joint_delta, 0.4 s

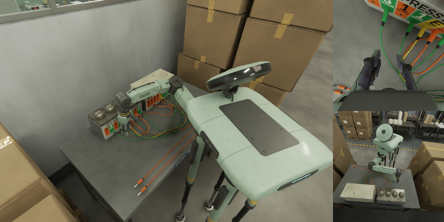R joints -9 111 -82 100 109 -92 61, 468 442 101, 4 4 -100, 76 -65 0, 41. Torso joints 581. Base. Camera -331 499 952, 69 -28 -67, -36 -93 3

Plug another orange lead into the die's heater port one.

R454497531583514505452502 B500500500
